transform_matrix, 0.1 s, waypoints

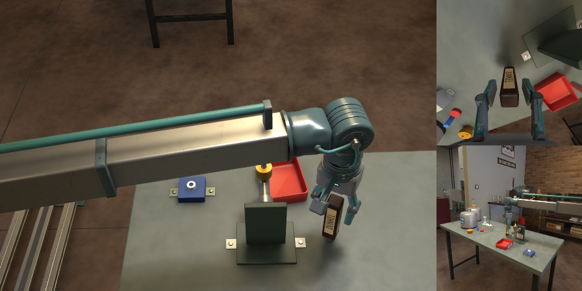R 829 585 99, 0 0 -100, -100 0 0, 50. Base. Camera 973 -19 919, -38 58 -72, 87 49 -7
matrix: -0.001 -1.000 0.000 0.829 -1.000 0.001 0.001 0.585 -0.001 0.000 -1.000 0.099; gripper: 0.050
base: 0.000 0.000 0.000

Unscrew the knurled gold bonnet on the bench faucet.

matrix: 0.001 -1.000 -0.003 0.829 -1.000 -0.001 -0.001 0.585 0.001 0.003 -1.000 0.136
base: 0.000 0.001 -0.001
